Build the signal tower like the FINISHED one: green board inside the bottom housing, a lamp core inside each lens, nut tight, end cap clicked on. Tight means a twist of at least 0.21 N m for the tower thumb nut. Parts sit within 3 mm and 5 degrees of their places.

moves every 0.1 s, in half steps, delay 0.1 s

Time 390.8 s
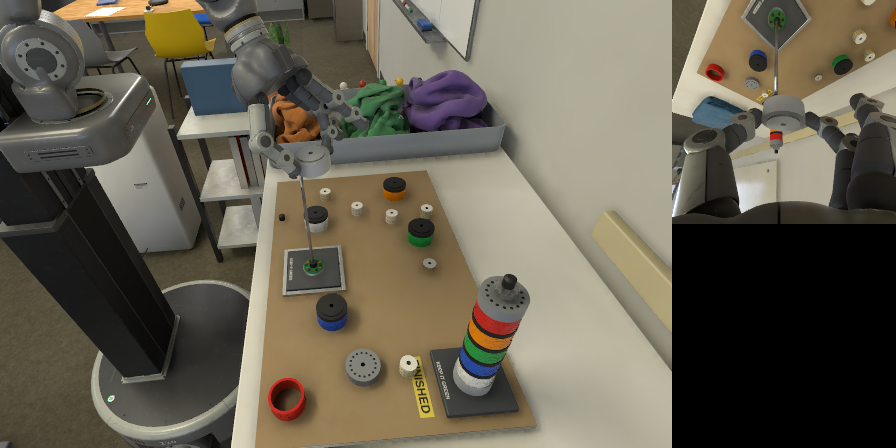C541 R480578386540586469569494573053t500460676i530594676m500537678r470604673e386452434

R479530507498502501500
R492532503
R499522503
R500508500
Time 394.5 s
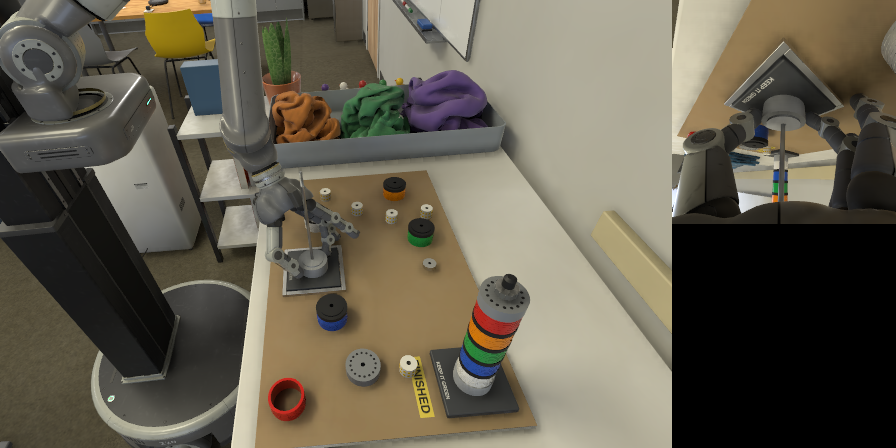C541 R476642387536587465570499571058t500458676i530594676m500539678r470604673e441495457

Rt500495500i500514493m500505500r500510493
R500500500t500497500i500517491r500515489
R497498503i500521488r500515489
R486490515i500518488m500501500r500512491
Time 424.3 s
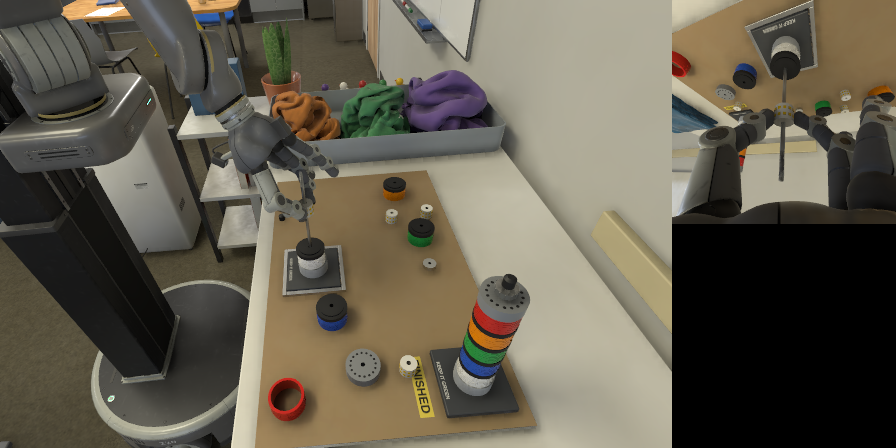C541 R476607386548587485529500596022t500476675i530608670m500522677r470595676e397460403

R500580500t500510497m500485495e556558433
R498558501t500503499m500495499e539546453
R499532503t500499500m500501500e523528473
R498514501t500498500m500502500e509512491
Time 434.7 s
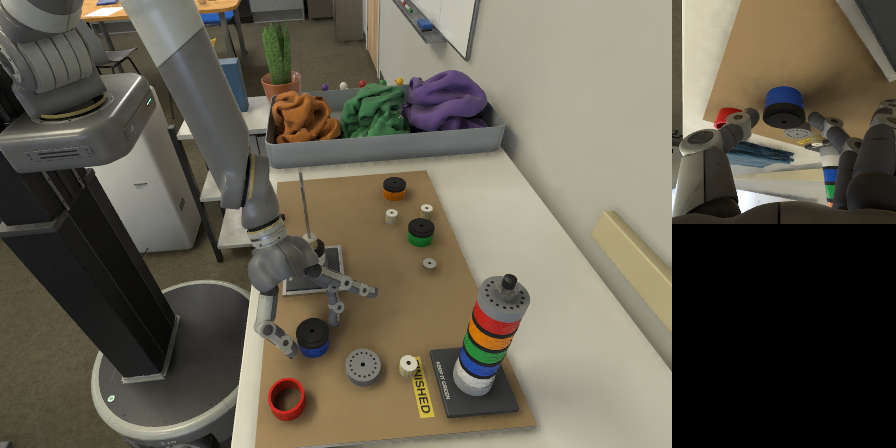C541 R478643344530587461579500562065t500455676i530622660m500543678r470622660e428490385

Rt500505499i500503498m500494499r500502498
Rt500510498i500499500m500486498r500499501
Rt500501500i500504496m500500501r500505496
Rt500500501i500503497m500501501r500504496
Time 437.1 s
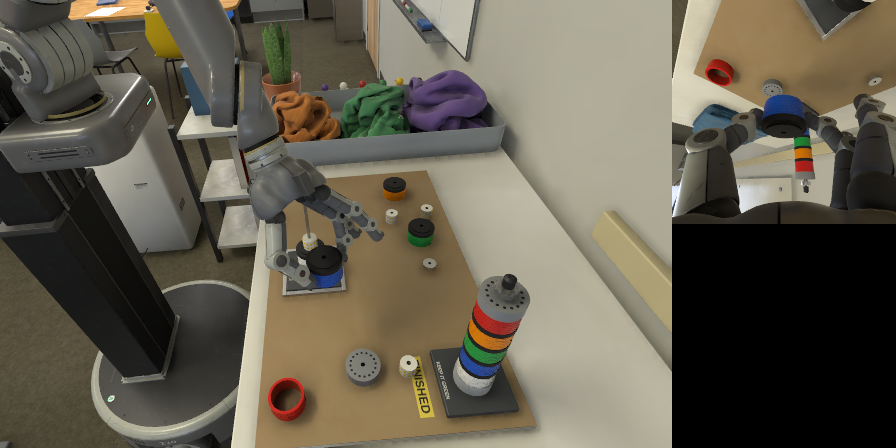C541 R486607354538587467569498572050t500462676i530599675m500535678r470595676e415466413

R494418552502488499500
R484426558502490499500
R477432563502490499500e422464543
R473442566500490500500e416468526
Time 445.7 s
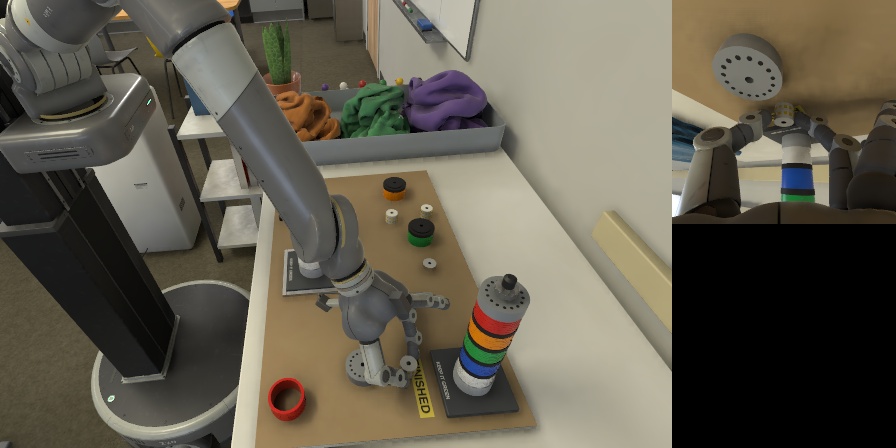C541 R517645329543587475550500587029t500472675i530622659m500523677r470622659e435507379

Rt500503501m500497501r500503498
Rt500503501
Rt500504500
Rt500505500m500496500
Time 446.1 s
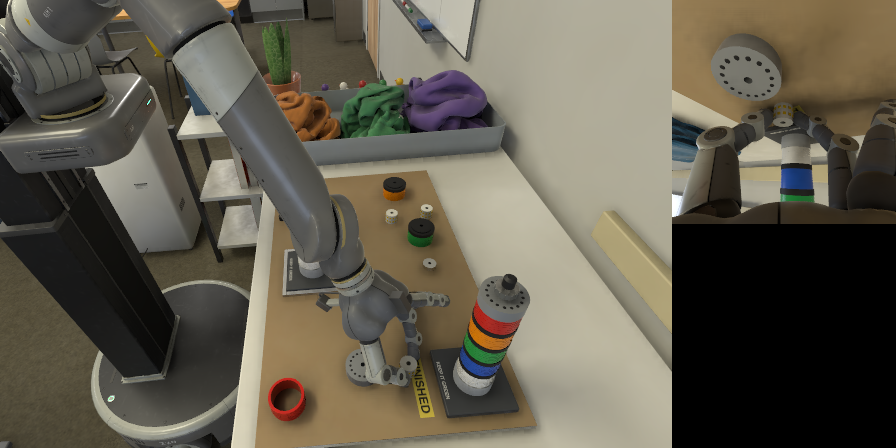C541 R517645330543587475550500587025t500474676i530622659m500522678r470625657e435507379

Rt500503499m500495498r500499501
Rt500507497i500499501m500487495r500495504
Rt500512495i500495504m500480492r500493506
Rt500513495i500491507m500480492r500493506
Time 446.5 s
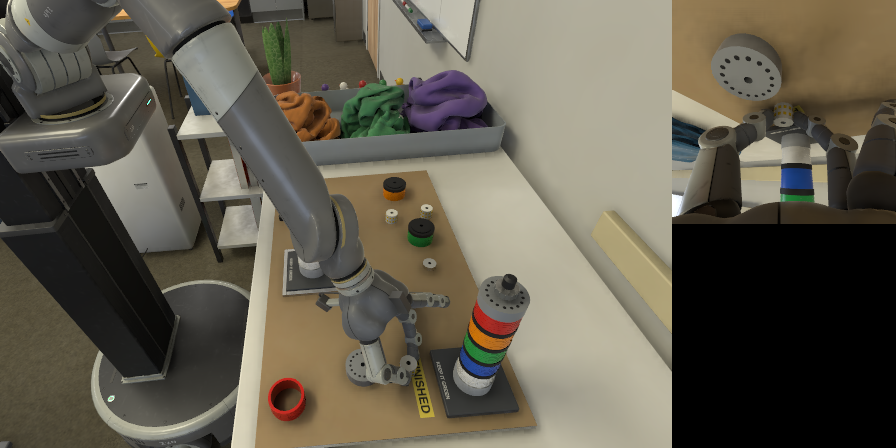C541 R517645330543587475550500587021t500476675i530621660m500520678r470621660e435507379

Ri500491507m500480492r500492506
Ri500492506r500492506
Ri500492505r500492506
Ri500492505r500492505
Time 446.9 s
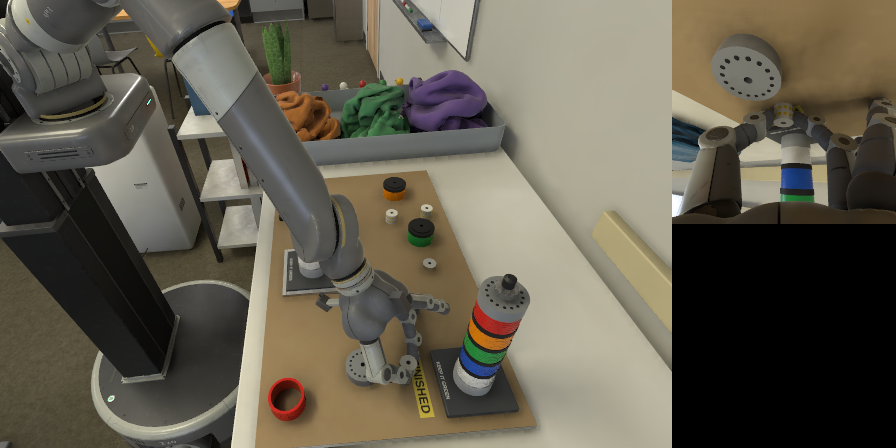C541 R517645330543587475550500587020t500476675i530612667m500520677r470613666e435507379

Rr500492505
R499490498i500492505r500493505
R499470498i500492505r500492504
R490450514i500493504r500495503
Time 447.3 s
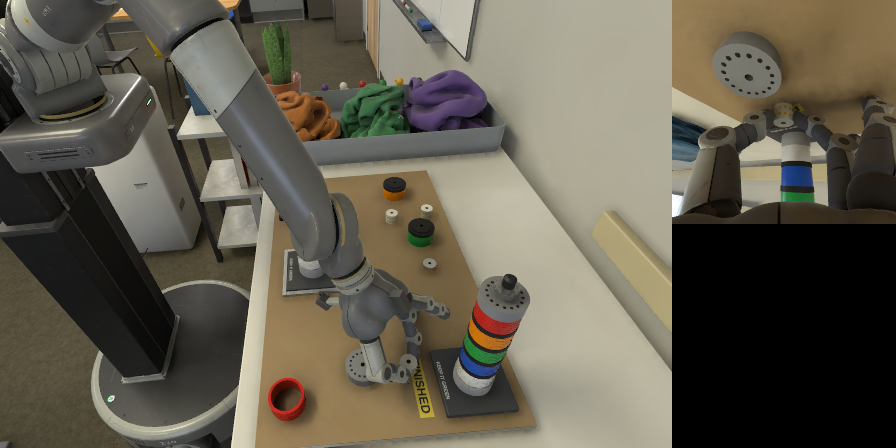C541 R517642329544587476550500587020t500476675i530604672m500520677r470604673e435505379

R475438538r500500499
R465432554500498500500r500498501
R461428559i500498501
R459426560
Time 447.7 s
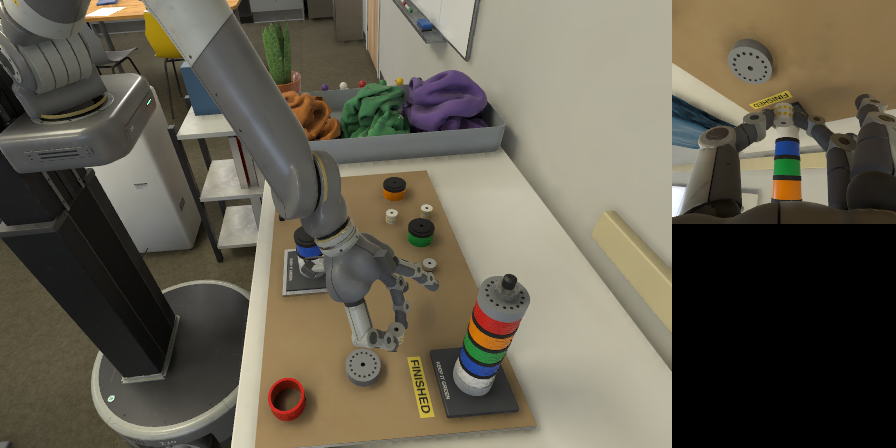C541 R510627340544586476549500587020t500476675i530600674m500520677r470600674e428489387

R458426563502498499500
R457426561
R456424559503498501500
R457424561503498501500
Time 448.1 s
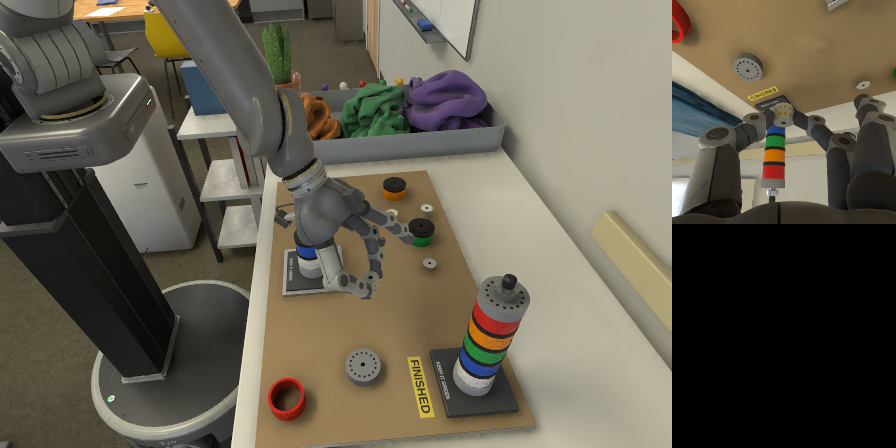C541 R502612351545586477548499588020t500476675i530599675m500520677r470599675e419476395

R457424561
R456424559
R456426559503500501500
R456426559
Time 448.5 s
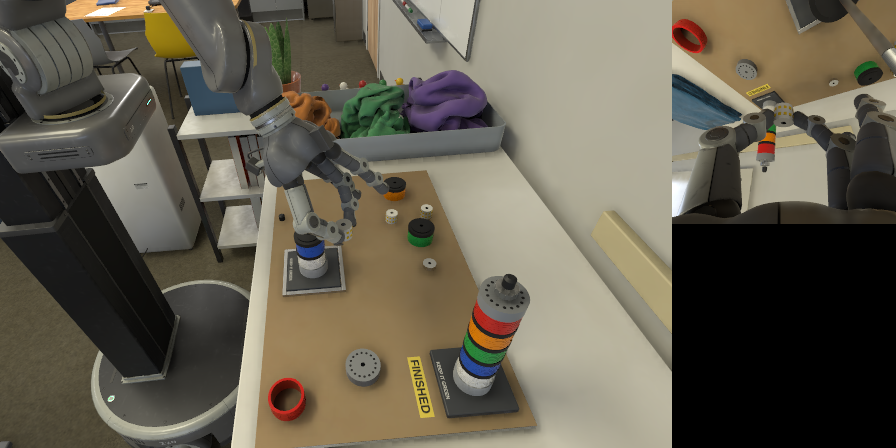C541 R492596365545586478547498588020t500476675i530599675m500520677r470598675e406462408

R454428559502498499500
R454434564
R452446564503498501500
R458470558
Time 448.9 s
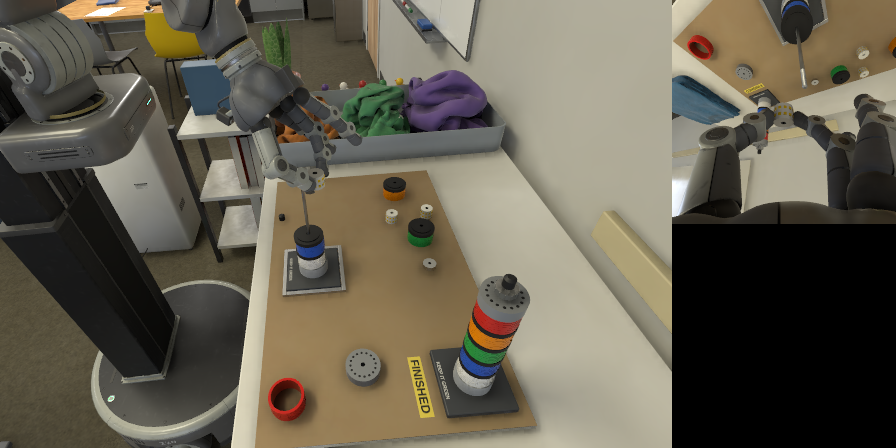C541 R480579380547586480546496589020t500476675i530599675m500520677r470598675e383452424

R470500542
R484514527
hold
R499502503
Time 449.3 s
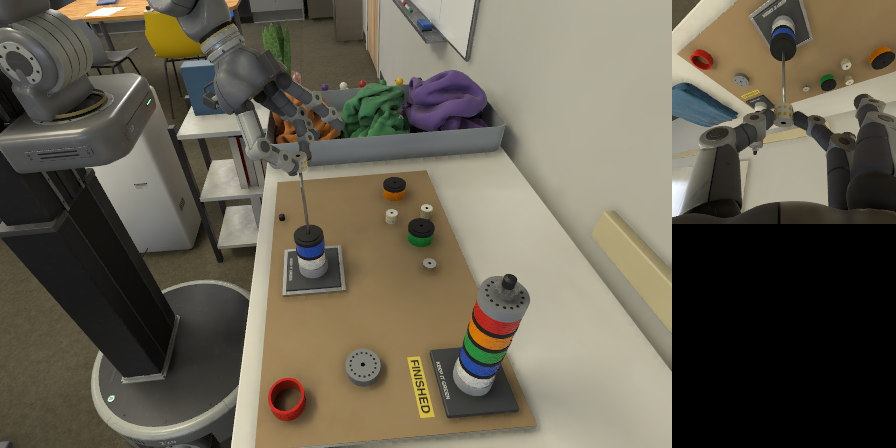C541 R476580386546586480546496589020t500476675i530599675m500520677r470598675e378451426

hold
hold
hold
R501502497502500499500
R501506496503500497500
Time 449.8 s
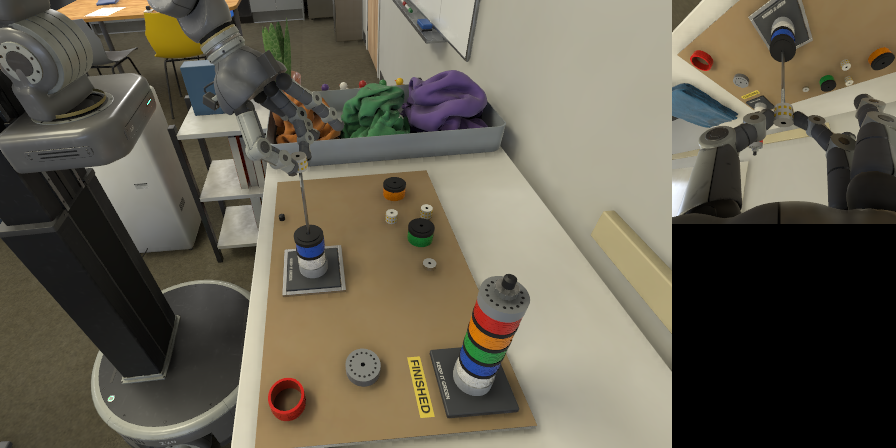C541 R475580386546587480545496589020t500476675i530599675m500520677r470598675e378451426

R499508498
R498510501
R500510500
R500510500
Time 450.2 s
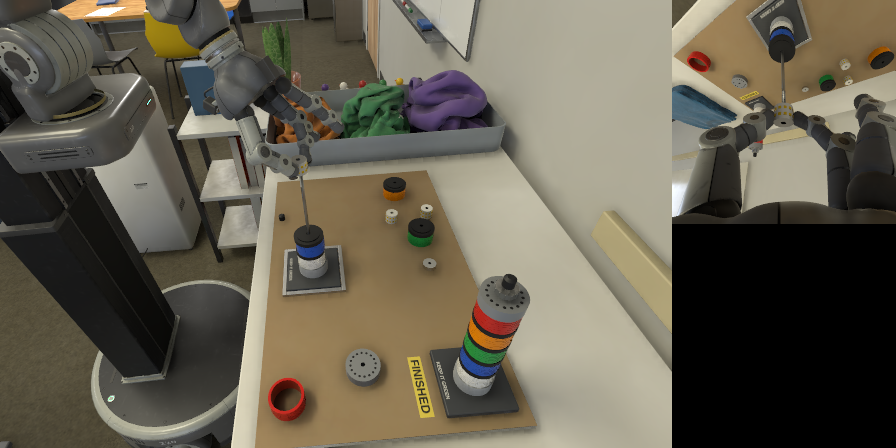C541 R475582386547586481545495589020t500476675i530599675m500520677r470598675e380451425

R500508500
hold
hold
R500498500
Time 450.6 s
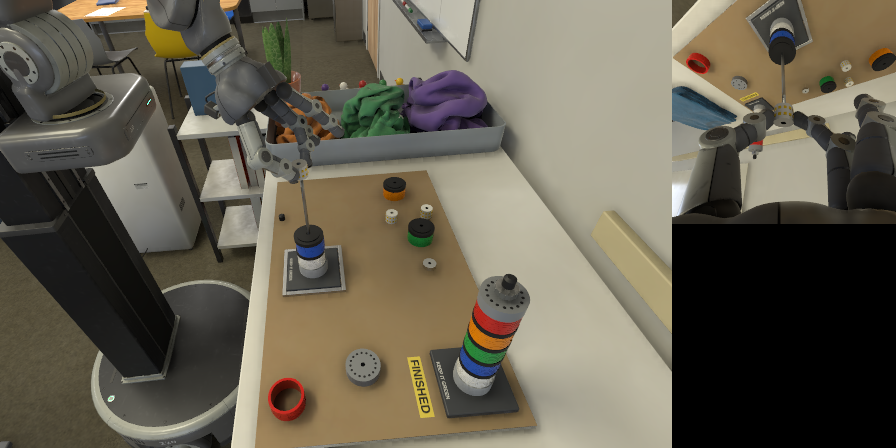C541 R475583386547586481546495589020t500476675i530599675m500520677r470598675e381451425

hold
hold
R499514498
R499528498
R499536498
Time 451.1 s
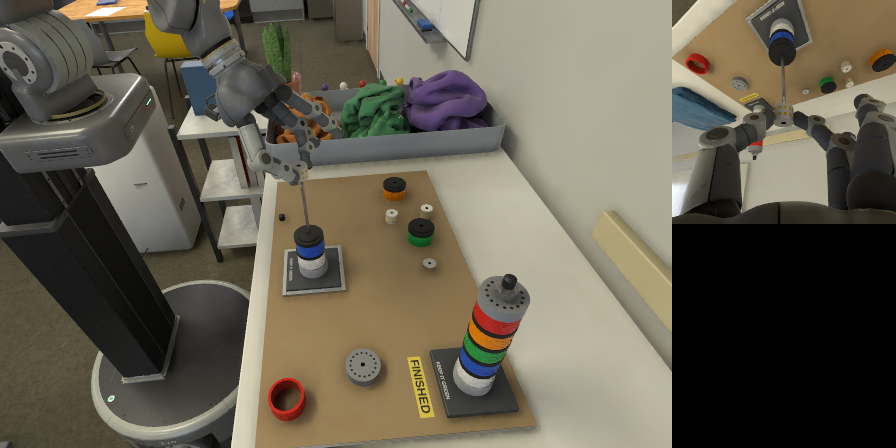C541 R475585386547586481545494589020t500477675i530599675m500520677r470598675e382452425

R499540498498500501500
R500552500496500501500
R501568502494500502500
R501578502e573526472
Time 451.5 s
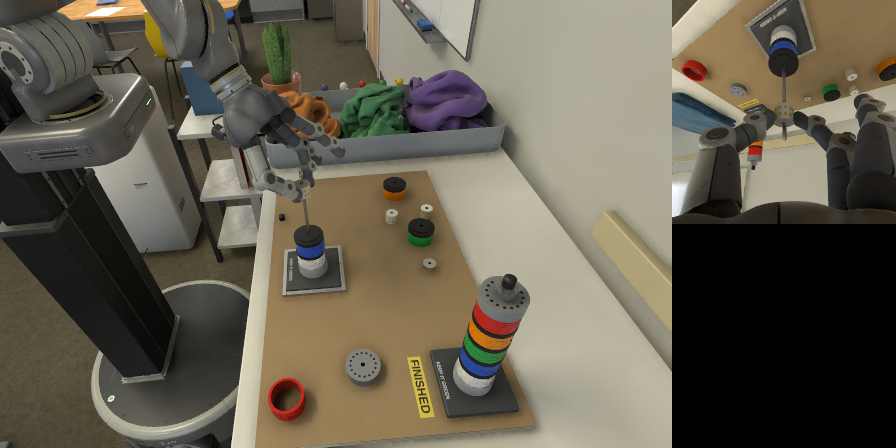C541 R476598386546586479546497589020t500477675i530599675m500520678r470598675e394455421

R501580502498500501500e572532457
R500572500498500501500e564536458
R500562500t500508497i500499500m500484494r500499500
R500542500t500503499m500494498
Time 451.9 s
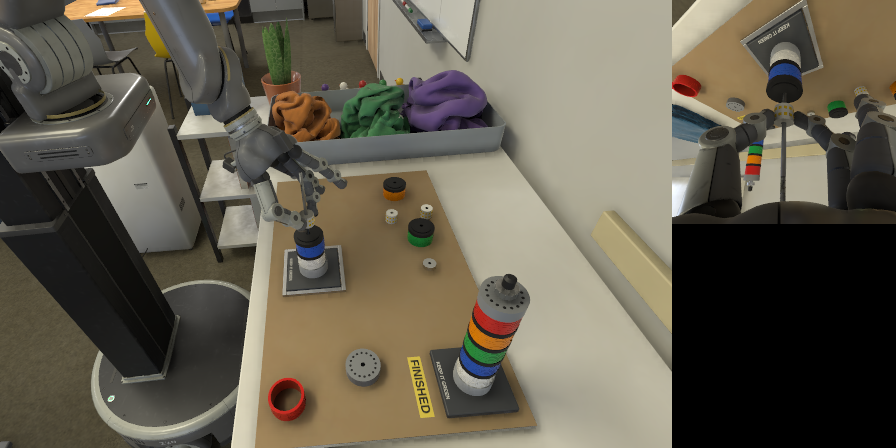C541 R476613386545586478546499589020t500477675i530599675m500520678r470598675e406461415

R500524500t500499500i500501500m500501500r500501500
R498510501t500498500i500501500m500502500r500501500
Rt500497500m500503500
Rt500496500m500504500
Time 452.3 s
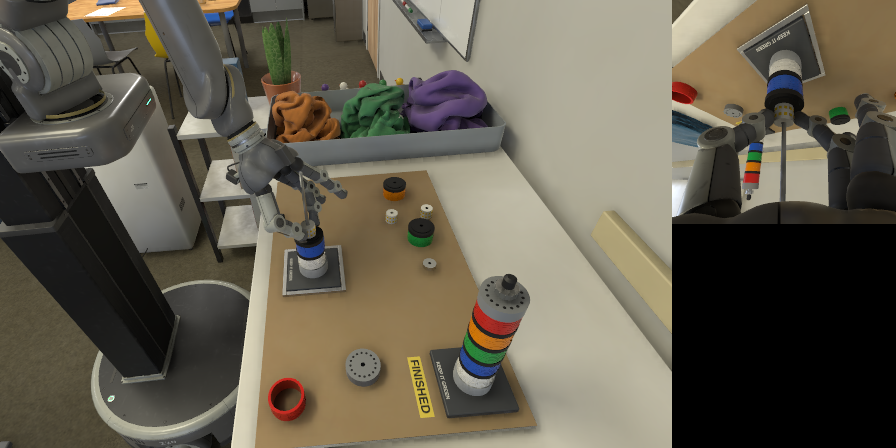C541 R476617386546586478546499589025t500475675i530600675m500523678r470599675e412465411

R500500500t500494500i500512493m500506500r500512492
Rt500496500i500514491r500514491
R497498503i500514491m500503500r500516490
R482490510i500511492r500516489
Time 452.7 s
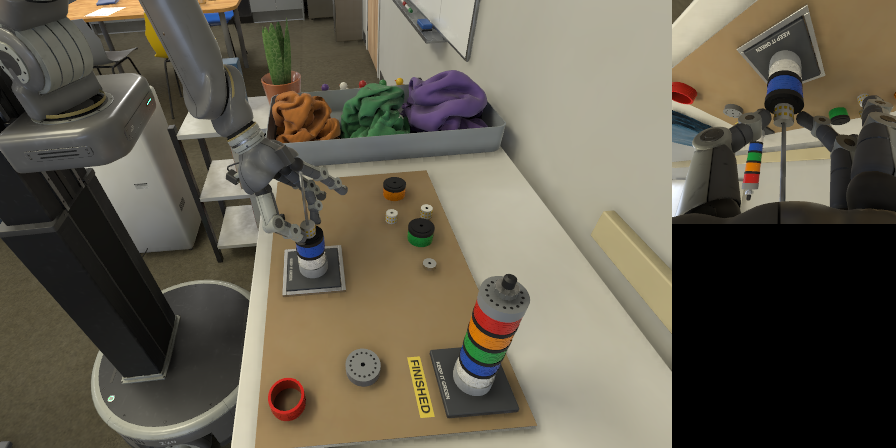C541 R475617386546586478545499589035t500470675i530611668m500528678r470611667e412465411

R472478511t500494500i500512491m500506500r500512490
R491462492500498500500t500486500i500510492m500514500r500508493
R523448475500496500500t500484500m500515500
R555444475501494502500i500503497r500503498
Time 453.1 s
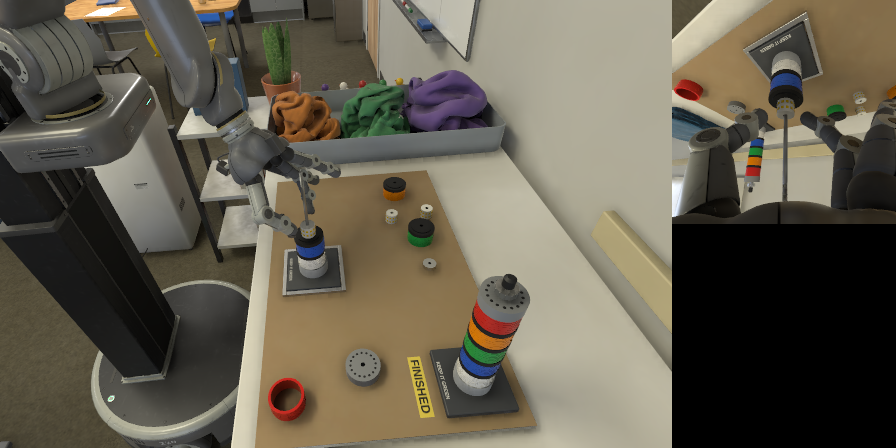C541 R473611386546586478544499590050t500463675i530622659m500536678r470623659e406461413

R575444486501494502500m500506500
R589450500500494500500
R592464511498494501500i500501499
R592490524498494501500t500499501
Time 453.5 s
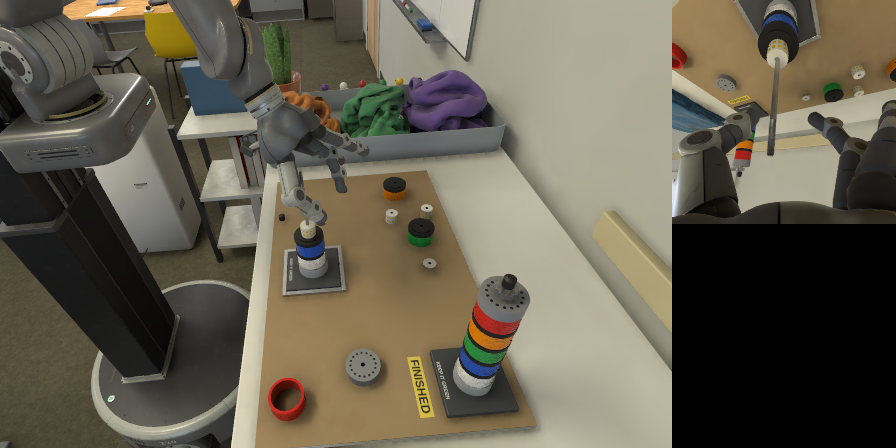C541 R493599385546587481540499592067t500454675i530624657m500544678r470625657e406460420

R591516533500492500500
R585540535500492500500
R577554535499494498500
R572562539499494498500
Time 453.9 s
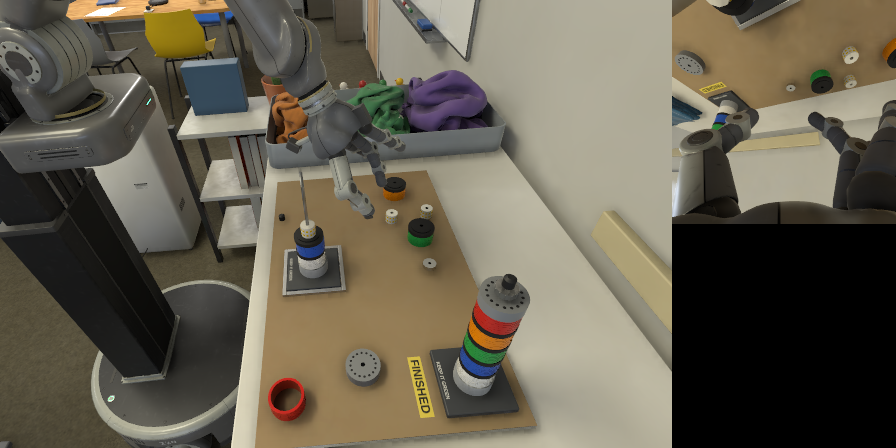C541 R512606392547587483535500594068t500453676i530624657m500544678r470625657e421469424

R566566539
R561572539499496498500
R559574537499496498500
R557576538499496498500
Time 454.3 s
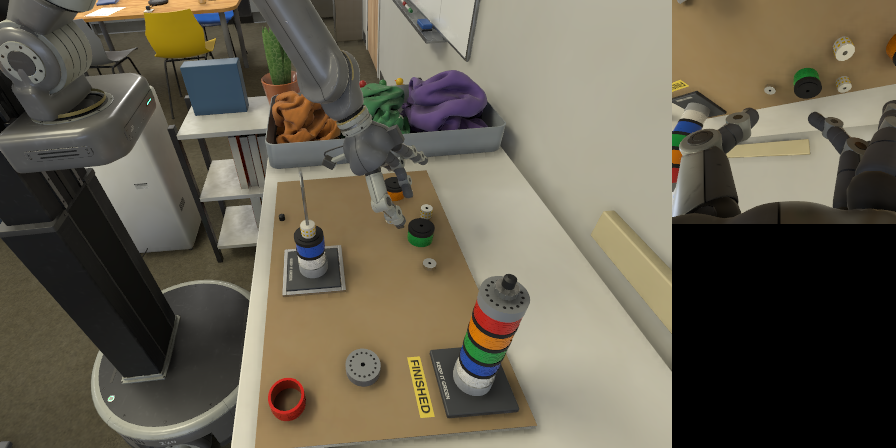C541 R526622401547587484532500595068t500453676i530624657m500544678r470625657e436483429

R552572535499496498500
R539556527500496500500
R523536518
R508518506
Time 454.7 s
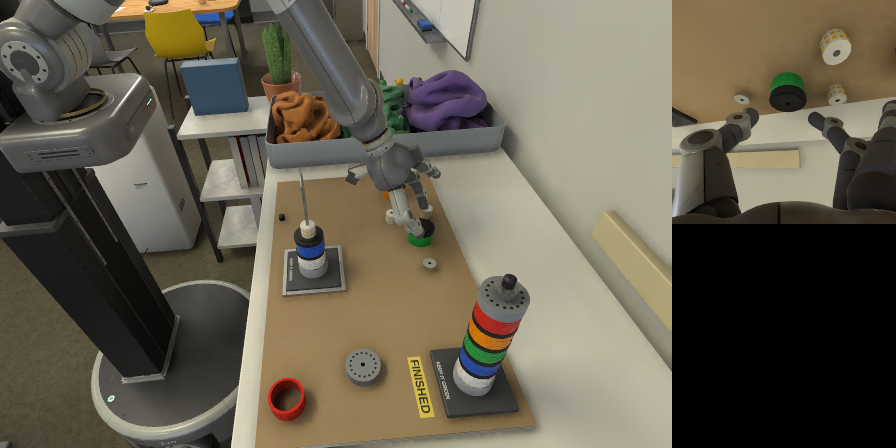C541 R535633407547587485530500596068t500453676i530624657m500544678r470625657e444493433

R503506501
hold
hold
hold
R500516500
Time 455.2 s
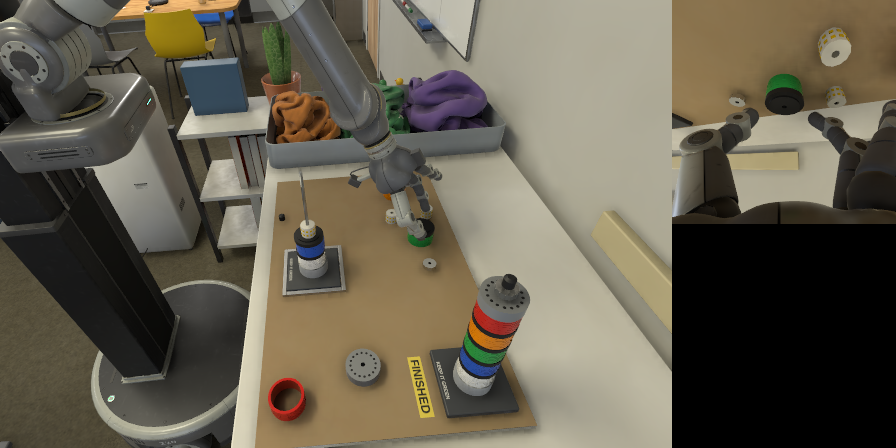C541 R535635408548587485529500596068t500453676i530624657m500544678r470625657e446495433

R500530500
R500536500
R500532500t500504500m500496500
R497528499t500503500
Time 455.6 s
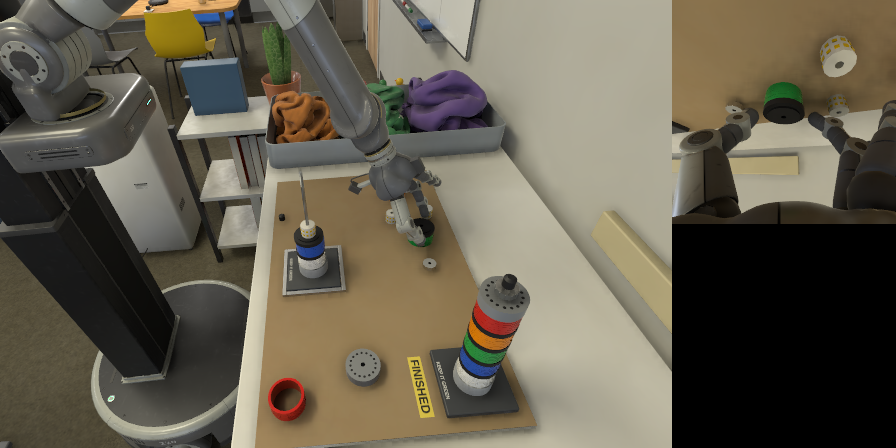C541 R536641408547587485529500596068t500453676i530624657m500544678r470625657e449500432

R499522498t500507499i500495504m500489499r500497502
R500510500t500502500i500501500m500498500r500500499
Rt500508499i500497503m500490499r500498502
Rt500501500i500503498m500503500r500503498
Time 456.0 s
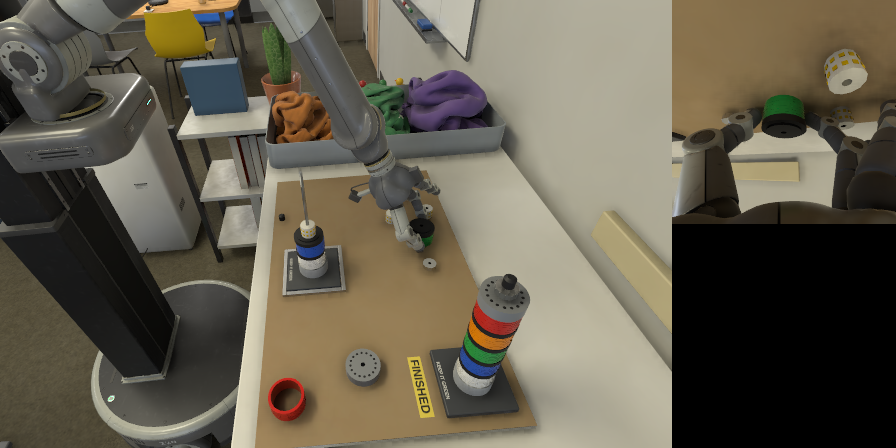C541 R535645407548587485530500596056t500458676i530622659m500537678r470622659e450502432

R500500500t500504500m500497500
Rm500497500
Rt500508499i500498502m500487498r500497503
Rt500512497i500494505m500480495r500493506
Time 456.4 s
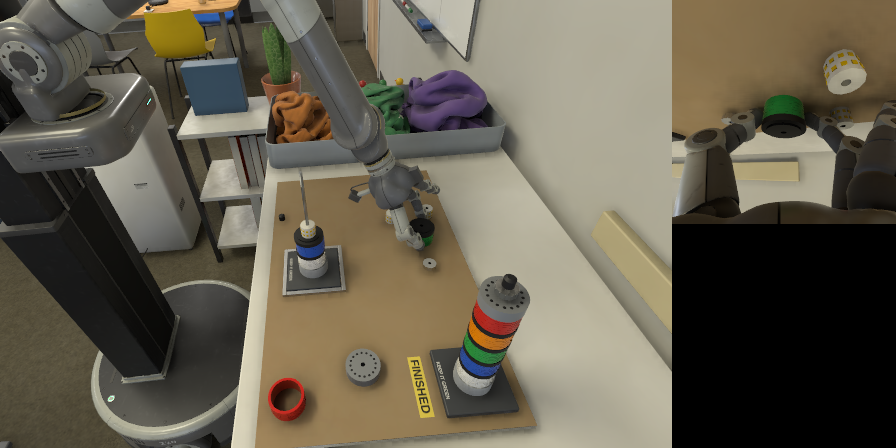C541 R535645408548587485530500596052t500460676i530624658m500536678r470624658e450502432

Rt500513497i500490508m500479495r500490508
Rt500515496i500491507m500479494
Rt500514497i500492506r500492506
Ri500492505r500492505
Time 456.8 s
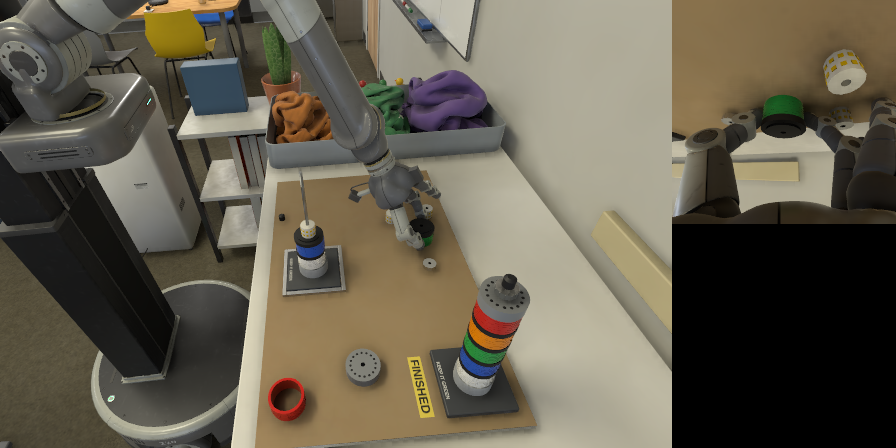C541 R535645408548587485529500596049t500462675i530615665m500534678r470615665e450502432

Ri500492505r500492505
R500496500i500492505r500492505
R499480498i500492505r500492505
R497460499i500492505r500492504
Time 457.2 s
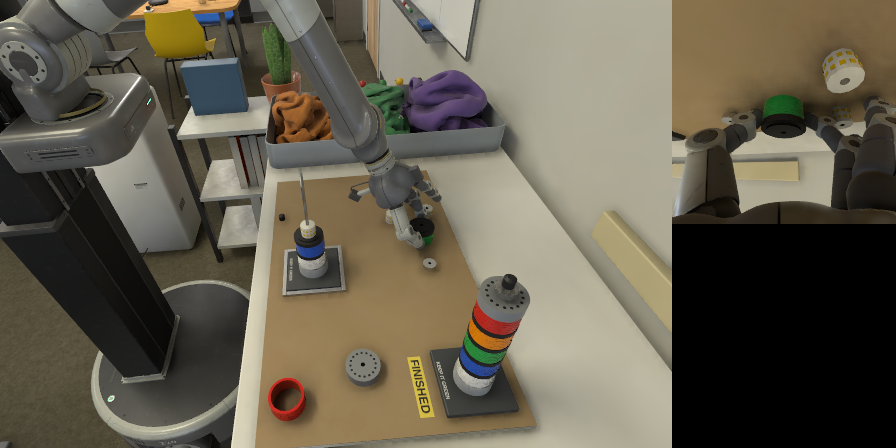C541 R535643407548587485530500596049t500462675i530606671m500534678r470605672e449501431

R489444497
R474434492500502500500i500496502
R457426485502504499500r500496502
R441422482502506499500
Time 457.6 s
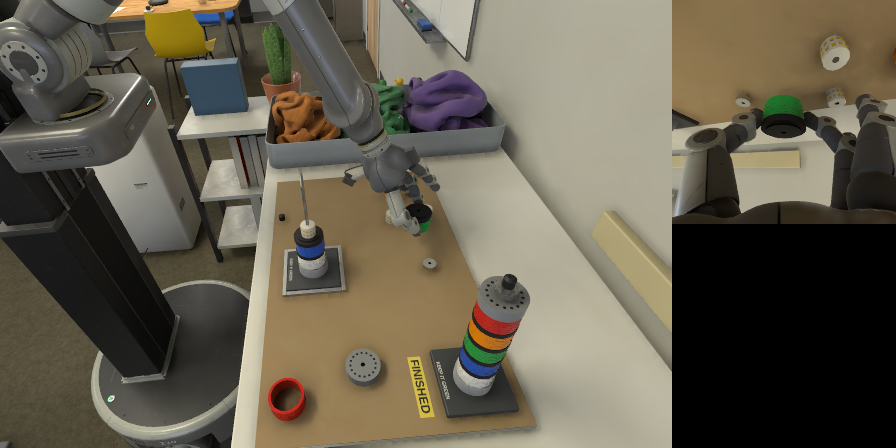C541 R530629406548587485531499595049t500462675i530600674m500534678r470598675e441489431

R432420478502506499500i500498501r500496502
R432420478502506499500
R432420478503508501500
R431422477503508501500
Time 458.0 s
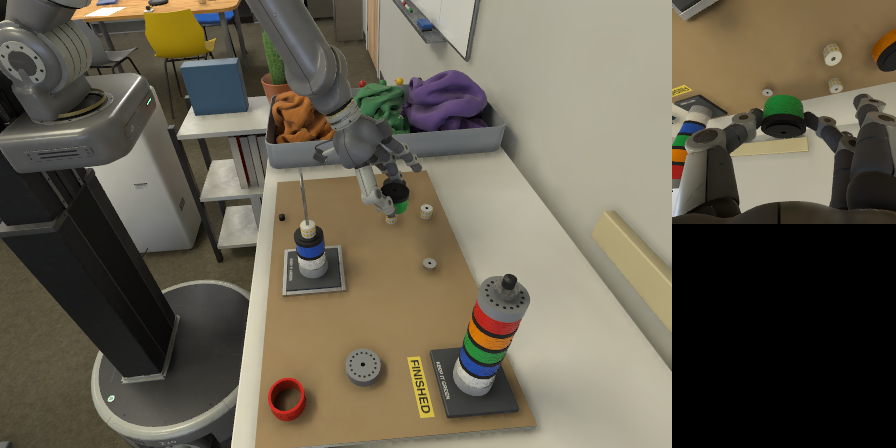C541 R515611401548586484535497593049t500462675i530598675m500534678r470595676e425472429

R431422477502506499500
R430422473501506502500
R428422473501506502500e410450515
R429422475e406454514
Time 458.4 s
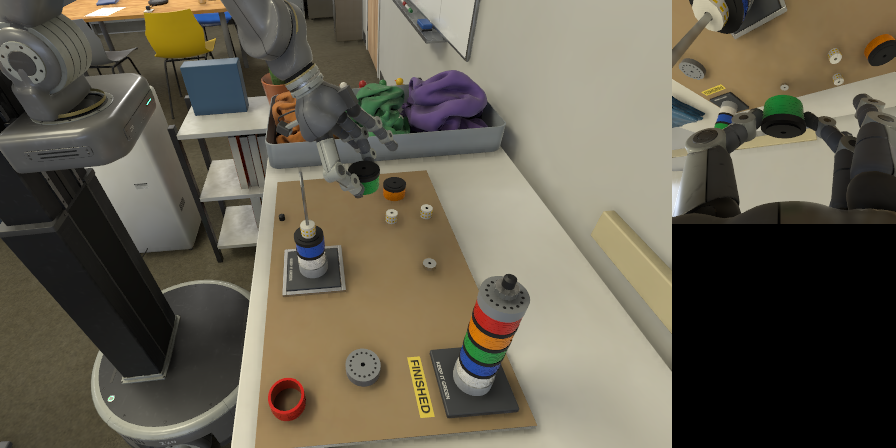C541 R501596396548586483539497592049t500462675i530598675m500534678r470595676e410462428

R428426473502506499500
R425432470503506501500
R425454470503506501500
R430480473503508501500
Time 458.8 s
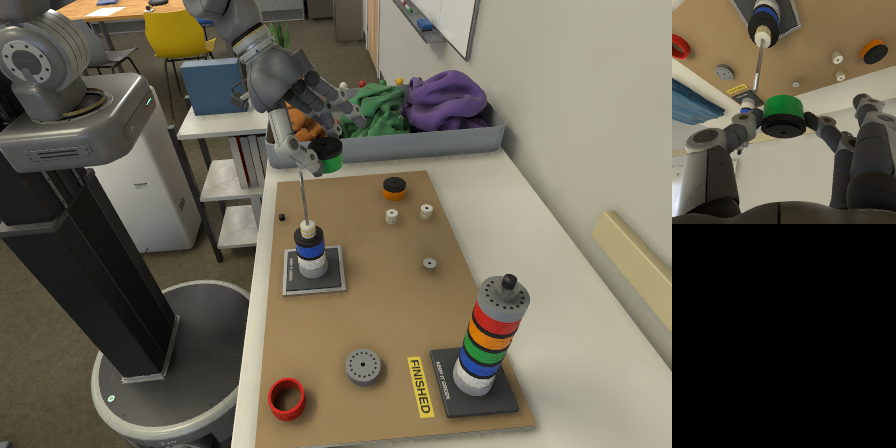C541 R485580390548586483542495591049t500462675i530598675m500534678r470595676e388453429

R453510480
R478532490
R494540494498502501500
R499536496
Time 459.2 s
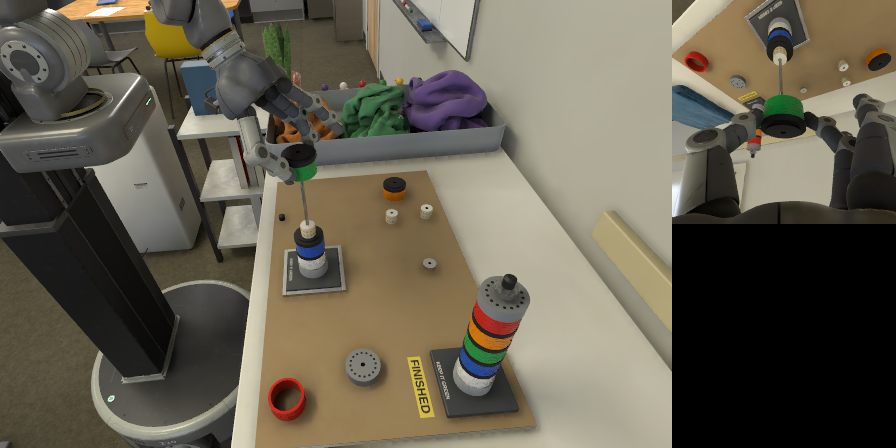C541 R476584387547586482545495589049t500462675i530598675m500534678r470595676e382451427

R499520498
R500506500
R501500502
hold
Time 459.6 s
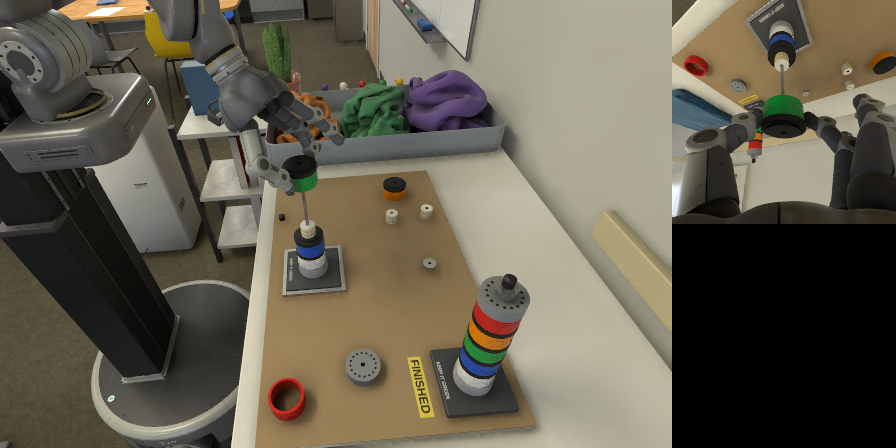C541 R476587387547586481545495589049t500462675i530598675m500534678r470595676e385452426

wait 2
R500502500
R500504500
R499506498
R499508498
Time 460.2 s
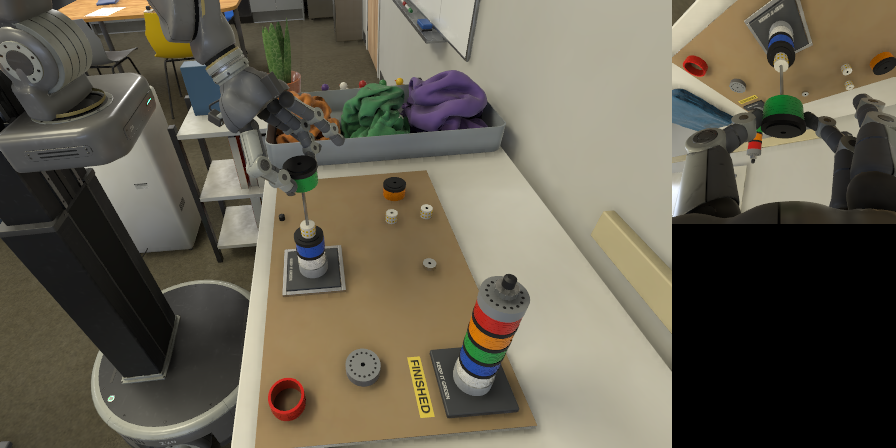C541 R476588387547586481545495589049t500462675i530598675m500534678r470595676e385452426

R500510500
R500510500
R500506500
R500502500
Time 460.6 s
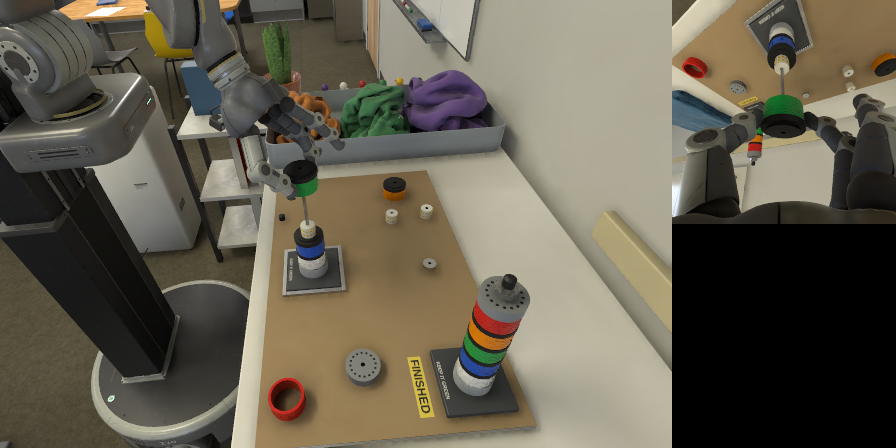C541 R476590386547586481545495589049t500462675i530598675m500534678r470595676e387453424

hold
hold
R499512498
R499526498
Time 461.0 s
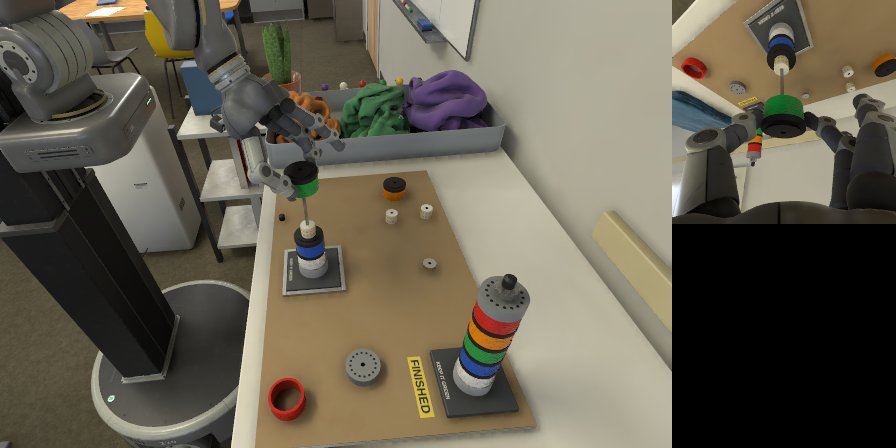C541 R476590386547586481545495589049t500462675i530598675m500534678r470595676e388453423

R499536498
R500540500
R501552502496500501500e541520459
R501568504493500504500e561530461
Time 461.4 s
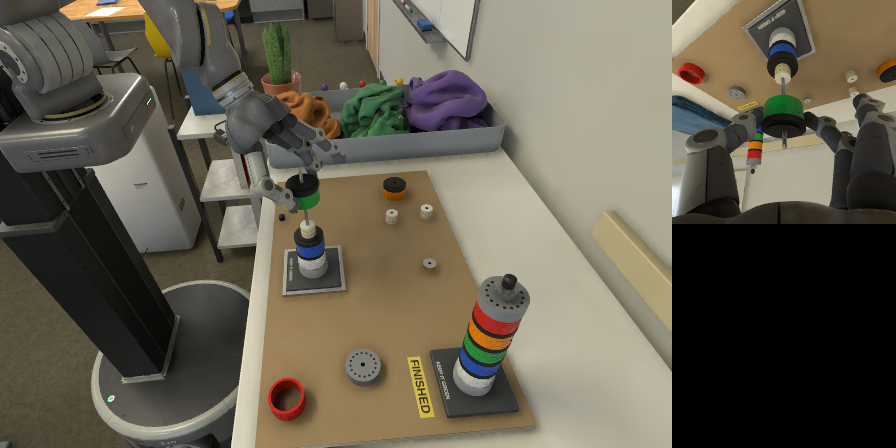C541 R476599386547586481545495589049t500462675i530598675m500534678r470595676e395456415

R501576504495500504500e566536457
R501572502t500513498i500499500m500481495e559540449
R498554501t500506499m500491498e542534454
R498534501t500499500i500501500m500501500e524522471
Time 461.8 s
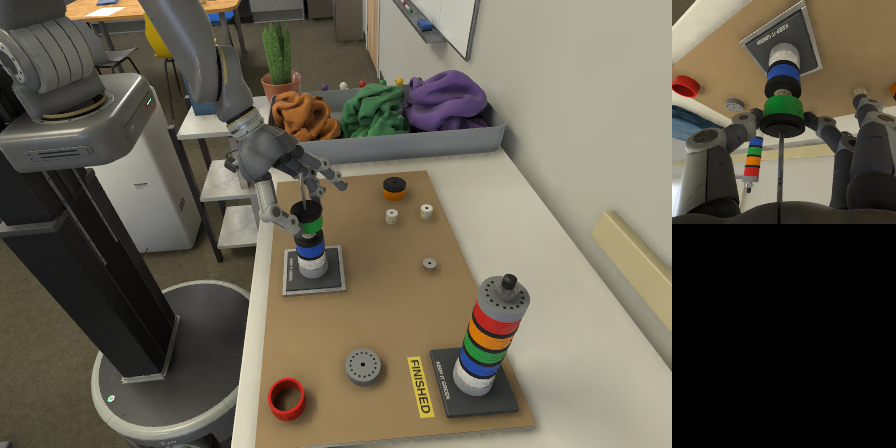C541 R476615386544587478546499589049t500462676i530597676m500534678r470595676e408464405

R501516502t500498500i500501500m500502500e512512485
Rt500497500m500503500e503504495
Rt500496500m500503500
Rt500494500i500510494m500506500r500511494
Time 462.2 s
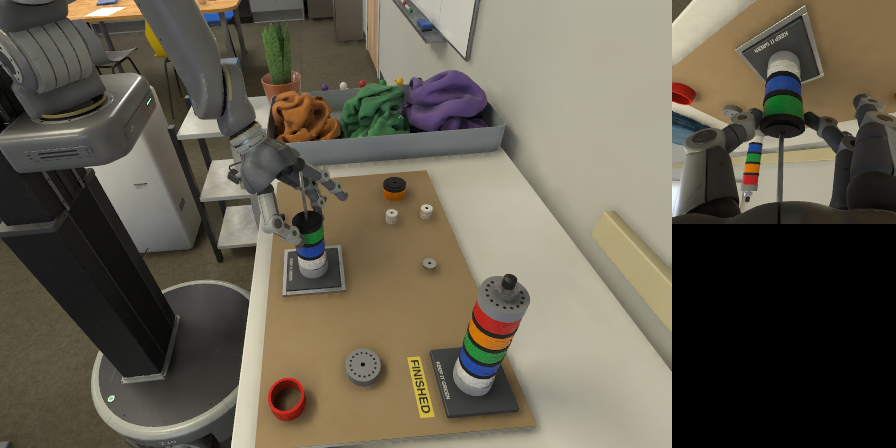C541 R476618387545587478546499589054t500460676i530598675m500537678r470595676e410466403

Rt500496500i500515491r500517491
Ri500516490r500520488
R498500501i500514490r500516489
R485494505i500512491r500513490
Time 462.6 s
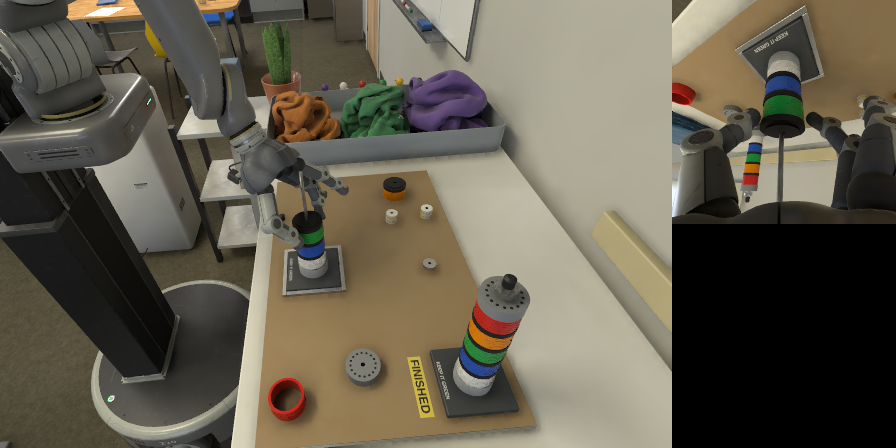C541 R476618387545587478546499589064t500455676i530613667m500542678r470612667e410466403

R471484514i500510492r500510492
R465462528499498503500
R465442539501496504500i500503497r500504497
R480452536501498504500
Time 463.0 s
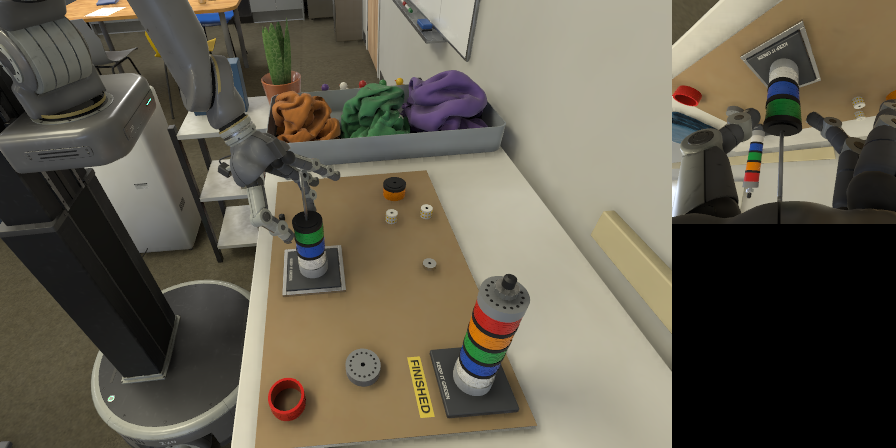C541 R470612391544587479544499590064t500455676i530624658m500542678r470623658e400459412

R499474523501498504500i500501499e478484535
R509488516501498504500i500504497
R511490515501498504500
R508490518501498504500i500502498
